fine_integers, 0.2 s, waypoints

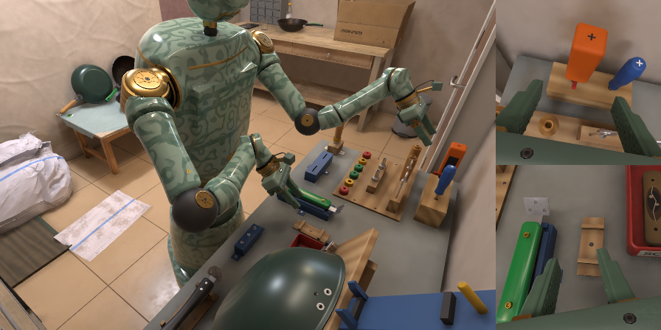R 428 -36 105, 67 18 -72, 28 -96 2, 40. L 689 340 229, 70 -1 -71, -1 -100 0, 75. Base. Camera 667 -634 700, -46 66 -60, 82 57 0
42766,-3593,10493,-28060,-4089,-11313,3966,68853,33967,22911,28989,-80,11925,7487,0,0,0

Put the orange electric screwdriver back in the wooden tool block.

done
